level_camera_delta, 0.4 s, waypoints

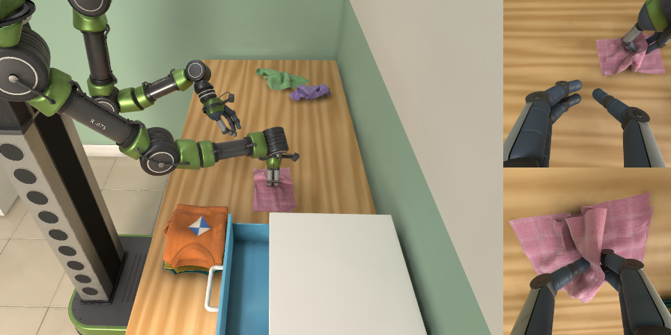R 62 946 964, 0 100 -4, -3 -4 -100, 0, tips 0 -5 140, 12 8 144, -12 8 144. L -73 832 1114, 56 83 -1, -13 7 -99, 15, tips 0 17 145, 12 -16 146, -12 -16 146. Base. Camera 1765, -1 67 74, 100 1 0

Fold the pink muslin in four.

R500460500504500500500t500512495i500487494m500487494 L500500499t500500500i500499500m500500500 B500500500
